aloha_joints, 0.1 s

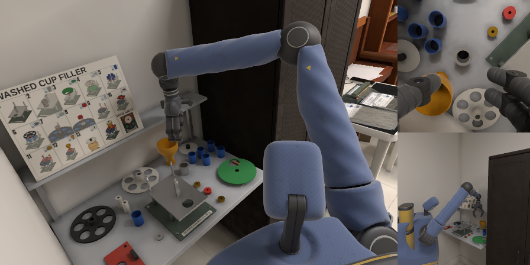R joints 141 2 -119 86 -70 53 12, 724 131 232, 0 -1 -100, -92 38 -1, 58, tips 0 -41 177, 15 39 178, -15 39 178. Torso joints 385. Base. Camera -241 216 838, 83 -15 -54, -24 -97 -10
[2.466, 0.030, -2.073, 1.493, -1.215, 0.919, 0.216, 0.38, 0.000, -0.041, 0.177, 0.015, 0.039, 0.178, -0.015, 0.039, 0.178, 0.385, 0.000, 0.000, 0.000]

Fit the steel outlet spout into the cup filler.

[2.474, 0.029, -2.076, 1.487, -1.218, 0.929, 0.209, 0.38, 0.000, -0.041, 0.177, 0.015, 0.040, 0.178, -0.015, 0.040, 0.178, 0.359, 0.000, 0.000, 0.000]
